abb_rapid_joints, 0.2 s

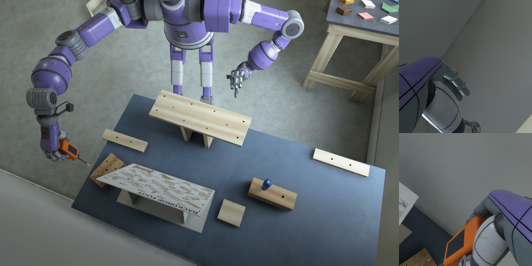R joints 120 39 -76 51 74 -67 18, 716 -318 324, 2 5 -100, 100 -7 1, 35, tips 3 18 123, 17 66 124, 5 70 125, -15 69 122. L joints 12 80 -58 124 -114 -95 126, 338 282 230, 100 -1 1, 1 22 -97, 44, tips 15 -17 125, 21 -76 125, 4 -76 125, -12 -77 121. Torso joints 424. Base. Camera 978 285 1194, -40 -12 -91, -13 99 -8
T_ROB_R: MoveAbsJ [119.9,38.6,-75.9,51.4,73.6,-67.2,17.8], vmax, fine, tool0;
T_ROB_R: g_MoveTo 34.6;
T_ROB_R: Set_thumb [3.4,18.4,122.7];
T_ROB_R: Set_index [17.0,66.2,124.1];
T_ROB_R: Set_middle [5.3,69.7,124.9];
T_ROB_R: Set_ring [-15.2,69.4,121.8];
T_ROB_L: MoveAbsJ [11.7,79.6,-57.5,123.9,-113.5,-95.2,125.7], vmax, fine, tool0;
T_ROB_L: g_MoveTo 44.2;
T_ROB_L: Set_thumb [15.2,-17.1,124.6];
T_ROB_L: Set_index [20.8,-76.2,125.2];
T_ROB_L: Set_middle [4.0,-76.2,125.3];
T_ROB_L: Set_ring [-12.5,-76.8,121.2];
Set_torso [424.2];
Set_base [0.0,0.0,0.0];

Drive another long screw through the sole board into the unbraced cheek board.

T_ROB_R: MoveAbsJ [120.9,38.1,-75.6,50.6,73.6,-68.2,17.3], vmax, fine, tool0;
T_ROB_R: g_MoveTo 19.8;
T_ROB_R: Set_thumb [16.5,71.9,98.4];
T_ROB_R: Set_index [20.1,36.5,111.2];
T_ROB_R: Set_middle [5.1,53.2,118.2];
T_ROB_R: Set_ring [-12.8,61.3,119.5];
T_ROB_L: g_MoveTo 44.4;
T_ROB_L: Set_thumb [15.2,-16.3,124.3];
T_ROB_L: Set_index [20.8,-76.1,125.2];
T_ROB_L: Set_middle [4.7,-76.9,125.3];
T_ROB_L: Set_ring [-12.5,-76.9,121.2];
